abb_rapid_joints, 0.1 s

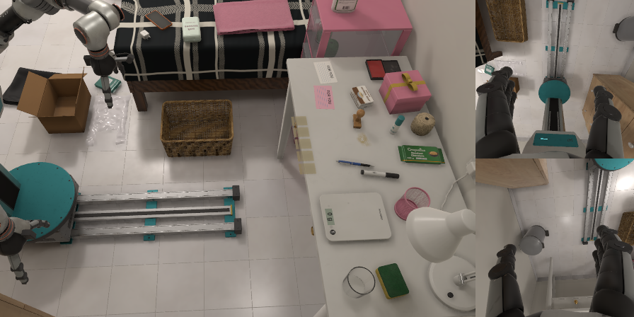R joints 161 71 -135 110 117 -106 -55, 446 -503 214, 0 0 -100, 0 100 0, 126, tips 0 -75 145, 23 74 147, 0 74 147, -23 74 147. L joints 125 9 -113 55 -52 98 -49, 597 43 247, 0 0 -100, 0 -100 0, 126, tips 0 76 145, 23 -74 147, 0 -74 147, -23 -74 147. Torso joints 454. Base. Camera 966 -842 1215, 3 52 -85, 100 -4 2
T_ROB_R: MoveAbsJ [161.4,70.9,-134.5,110.3,117.0,-106.3,-55.2], vmax, fine, tool0;
T_ROB_R: g_MoveTo 126.1;
T_ROB_R: Set_thumb [0.0,-75.3,145.1];
T_ROB_R: Set_index [23.0,73.6,146.7];
T_ROB_R: Set_middle [0.0,73.6,146.7];
T_ROB_R: Set_ring [-23.0,73.6,146.7];
T_ROB_L: MoveAbsJ [125.4,8.6,-113.2,54.8,-52.2,97.6,-48.5], vmax, fine, tool0;
T_ROB_L: g_MoveTo 126.1;
T_ROB_L: Set_thumb [0.0,75.7,144.9];
T_ROB_L: Set_index [23.0,-74.0,146.6];
T_ROB_L: Set_middle [0.0,-74.0,146.6];
T_ROB_L: Set_ring [-23.0,-74.0,146.6];
Set_torso [453.8];
Set_base [0.0,0.0,0.0];

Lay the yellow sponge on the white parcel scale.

T_ROB_R: MoveAbsJ [161.3,70.7,-134.5,110.3,117.0,-106.2,-55.2], vmax, fine, tool0;
T_ROB_L: MoveAbsJ [125.3,8.5,-113.3,54.6,-52.2,97.6,-48.6], vmax, fine, tool0;
Set_base [33.4,1.3,-0.5];
